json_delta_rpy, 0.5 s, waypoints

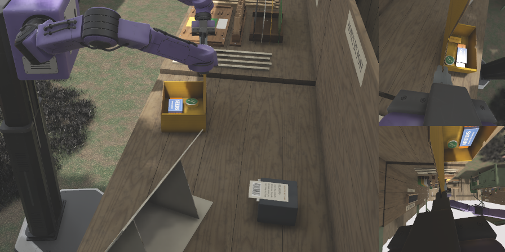R 582 -86 282, 12 86 -49, -99 4 -16, 2. L 600 188 195, -1 -68 -73, -100 4 -2, 2. Base. Camera 470 -1543 1011, 3 82 -56, 100 -4 0

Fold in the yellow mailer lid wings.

{"right": {"position": {"x": -26.8, "y": 1.8, "z": -16.6}, "rotation": {"roll": -2.0, "pitch": -41.3, "yaw": 1.0}, "grip": 0.00}, "left": {"position": {"x": 0.3, "y": -0.1, "z": -0.2}, "rotation": {"roll": 0.0, "pitch": 0.2, "yaw": 0.1}, "grip": 0.00}, "base": {"forward": -0.1, "left": 0.0, "turn_left": 0.0}}
